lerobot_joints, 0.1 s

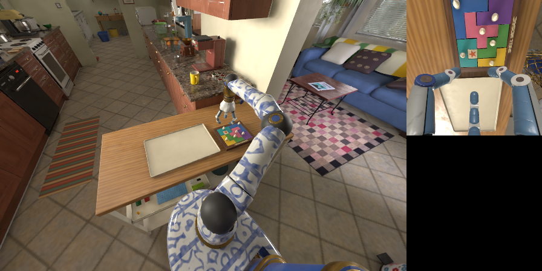R joints -95 -64 -99 76 -63 88 -145, 433 -400 149, 1 0 -100, -69 73 -1, 59, tips 0 -37 147, 32 19 147, -32 19 147. Torso joints 489. Base. Camera 3 103 712, 54 -41 -74, -61 -80 0
{"j1.pos": -94.7, "j2.pos": -63.9, "j3.pos": -98.9, "j4.pos": 75.9, "j5.pos": -62.6, "j6.pos": 88.0, "j7.pos": -145.3, "grip.pos": 41, "thumb_x.pos": 0.0, "thumb_y.pos": -37.3, "thumb_z.pos": 146.6, "index_x.pos": 32.3, "index_y.pos": 18.6, "index_z.pos": 146.6, "middle_x.pos": -32.3, "middle_y.pos": 18.7, "middle_z.pos": 146.7, "t1.pos": 489.0, "forward.pos": 0.0, "left.pos": 0.0, "turn_left.pos": 0.0}

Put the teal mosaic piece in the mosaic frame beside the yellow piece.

{"j1.pos": -93.0, "j2.pos": -63.1, "j3.pos": -98.1, "j4.pos": 78.8, "j5.pos": -61.7, "j6.pos": 87.9, "j7.pos": -144.2, "grip.pos": 41, "thumb_x.pos": 0.0, "thumb_y.pos": -36.7, "thumb_z.pos": 146.6, "index_x.pos": 31.9, "index_y.pos": 18.6, "index_z.pos": 146.6, "middle_x.pos": -31.9, "middle_y.pos": 18.8, "middle_z.pos": 146.7, "t1.pos": 489.0, "forward.pos": 0.1, "left.pos": 0.2, "turn_left.pos": 0.0}
